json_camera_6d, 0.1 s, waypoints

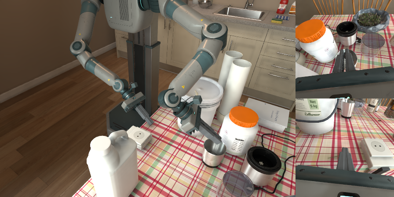R 15 125 1042, 63 76 -17, -68 43 -60, 0. L 276 162 793, 76 62 19, -28 57 -77, 6. Camera 736, 0 -80 -59
{"right": {"position": [0.015, 0.125, 1.042], "rotation": [0.381, -0.488, -0.786, -0.678, 0.431, -0.596], "gripper": 0.000}, "left": {"position": [0.276, 0.162, 0.793], "rotation": [0.590, -0.532, -0.607, -0.277, 0.573, -0.771], "gripper": 0.006}}

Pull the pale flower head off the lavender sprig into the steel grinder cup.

{"right": {"position": [0.015, 0.126, 1.042], "rotation": [0.377, -0.487, -0.788, -0.681, 0.431, -0.592], "gripper": 0.000}, "left": {"position": [0.272, 0.187, 0.811], "rotation": [0.589, -0.532, -0.608, -0.278, 0.573, -0.771], "gripper": 0.004}}
